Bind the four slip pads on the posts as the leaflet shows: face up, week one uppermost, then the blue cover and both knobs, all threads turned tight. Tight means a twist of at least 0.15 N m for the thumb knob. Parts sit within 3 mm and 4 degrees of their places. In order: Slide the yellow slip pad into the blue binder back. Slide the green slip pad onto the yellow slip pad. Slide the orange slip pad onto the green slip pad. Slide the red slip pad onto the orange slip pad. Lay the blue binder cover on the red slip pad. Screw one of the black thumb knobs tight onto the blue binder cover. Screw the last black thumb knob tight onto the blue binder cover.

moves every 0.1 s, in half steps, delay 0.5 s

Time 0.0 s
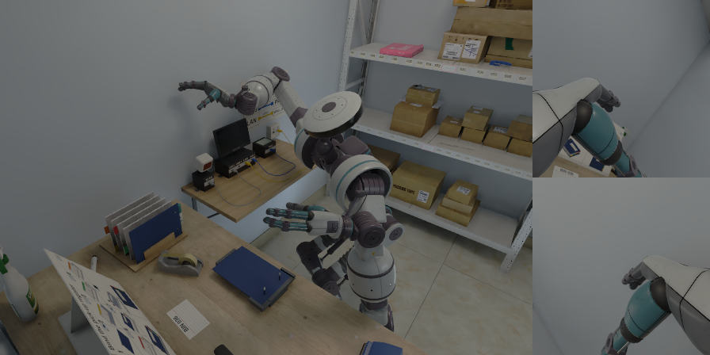C532 R424611595425505434438459567119t521486652i530630654m506630655e518627718 L513642436411505546544538581119t521513652i530370654m506370654e602762435

hold
R500498500 L500498500
R502490501e495500503 L500490500e511488497
R502480501e493496504 L502480501e519476497
R502472501e493486502 L502472501e521468498
R502464501e496476501 L502466501e517462498
R502456501e499466502 L502458501e516454496
R500450500e502460501 L500450500e515448492
R500444500499500502500e502458499 L500442500499500502500e512442487
R502448501e502458499 L500448500e509448490
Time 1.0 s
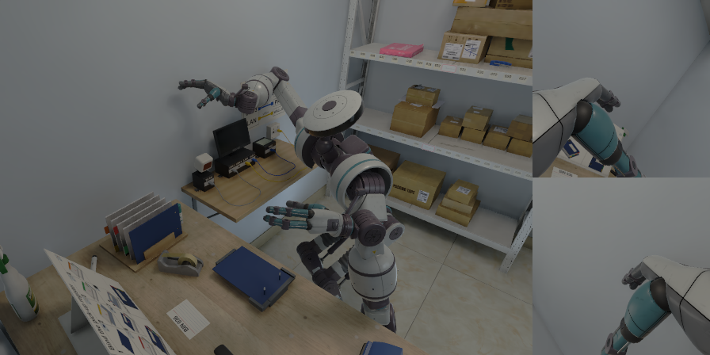C532 R424607595425505434438459567119t521486652i530630654m506630655e517625718 L513638436411505546544538581119t521513652i530370654m506370654e605757434

R502458501e502460501 L502458501e507456498
R500460500e502460501 L502460501e504458499
R500456500e502460499 L500458500e503456497
R500458500e502460499 L500458500e503458497
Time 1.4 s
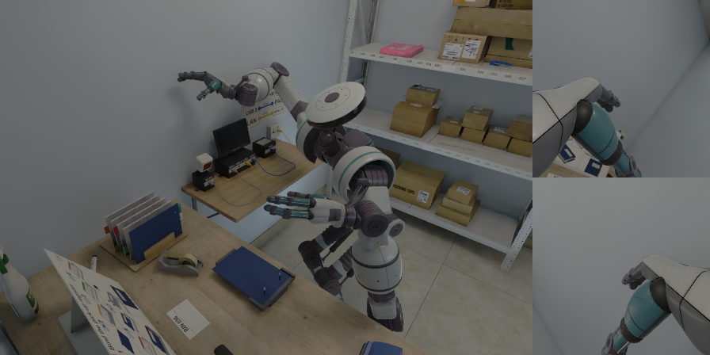C532 R424597595425504434439459567119t521486652i530630654m506630655e517617718 L513629436411505546544538581119t521513652i530370654m506370654e608746432

R500460500e502460501 L500460500e504460501
R502458501e502458499 L500458500e504458501
R502454501e504456499 L500456500e502454499
R502454501e504456499 L502456501e502456499
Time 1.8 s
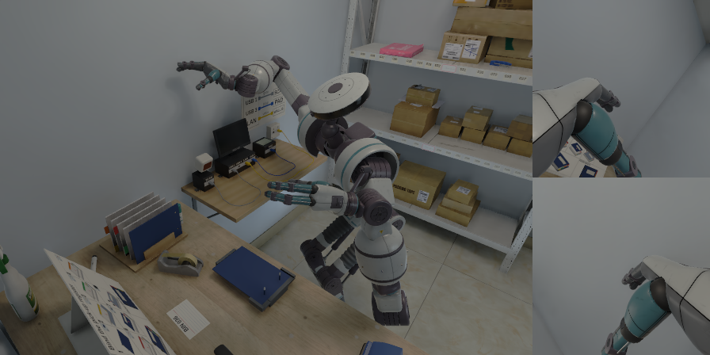C532 R424588595425504434439459567119t521486652i530630654m506630655e518608718 L513619436411504546544539581119t521513652i530370654m506370654e609736431

R500458500e504456499 L502458501e501458502
R502456501e504454499 L502456501e501458502
R502458501e504452499 L500458500e503458505
R502454501e506450500 L500456500e503456505
